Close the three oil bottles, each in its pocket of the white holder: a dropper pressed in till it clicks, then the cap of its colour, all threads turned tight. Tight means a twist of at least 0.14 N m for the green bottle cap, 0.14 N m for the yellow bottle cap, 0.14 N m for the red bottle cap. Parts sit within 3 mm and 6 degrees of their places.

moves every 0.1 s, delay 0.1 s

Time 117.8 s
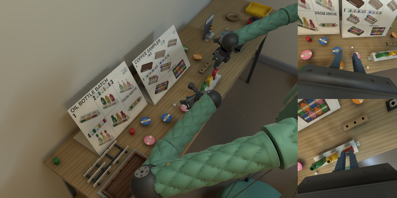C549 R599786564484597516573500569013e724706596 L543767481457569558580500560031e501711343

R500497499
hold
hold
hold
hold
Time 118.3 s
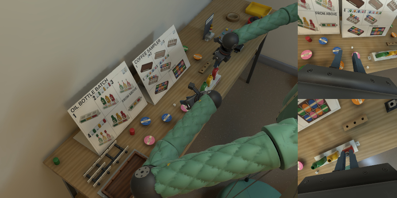C549 R599785564484597516573500569013e724706596 L543767481457569558580500560031e501711343

R501502498
R501506498
R500506499
R500504499
hold
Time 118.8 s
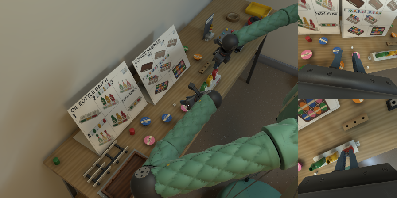C549 R599788564484597516573500569013e724707596 L544767481457569558580500560031e501711343

R501500498500500500519
hold
hold
R500498499
R500497499 L500501500
R500489499 L499510508500499500500
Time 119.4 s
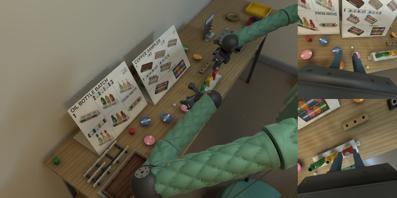C549 R599789564484597516573500569032e724707596 L544767481457569558580500560031e501711343

R500482500502500501500 L497521517
R500482504506501505500 L495531525500499500500
R501483508511501510500 L494537530500498500500
R503481514513501512500 L494538532500498500500
R505478521514502513500 L494539531501498500500
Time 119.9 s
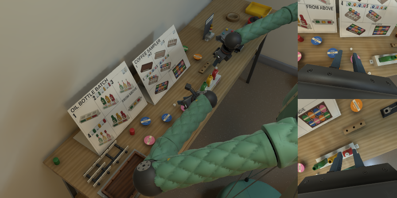C549 R599781566477594525573500568032e727703596 L541781492455569557579500561031e503720354

R507475528514502513500 L494538530e508520533
R509474531513501512500 L494535528500499500500
R508478527511501509500 L495525521500499500500
R505485518507501506500 L498516512
R503491509 L499508505
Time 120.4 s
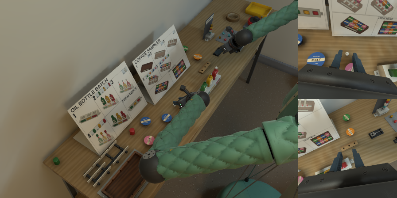C549 R602770581459579546575500566032e739689595 L538800508454569556577500564031e507730369

R501495501501500501500
hold
hold
R501499499
hold
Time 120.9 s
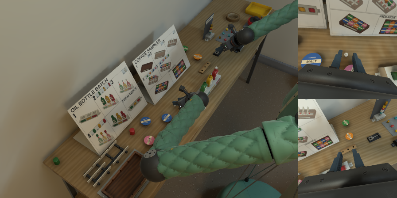C549 R603768583457576548575500566032e741687595 L537802510454569556577500564031e508731370

hold
hold
hold
L498507502
L495516505500499500500
L495519506
